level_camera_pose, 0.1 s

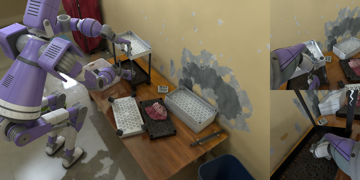R -47 1104 1339, 30 57 77, 81 27 -52, 0, tips 35 65 102, 21 42 64, 6 40 64, -10 36 56. L -69 827 1218, 22 94 -27, -86 5 -50, 0, tips 15 -37 124, 21 -49 125, 4 -50 124, -13 -49 121. Base. Camera 1164, -2 69 72, 100 3 0
R488776585530557577581527448000t500500500i500500500m500500500r500500500 L483707554522594473414505450000t500500500i500500500m500500500r500500500 B500500500

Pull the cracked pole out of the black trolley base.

R487780584530555578580529448000t499500500i500499500r501501503 L483706555521594473414505450000t504469484i498518490m501505497r501504498
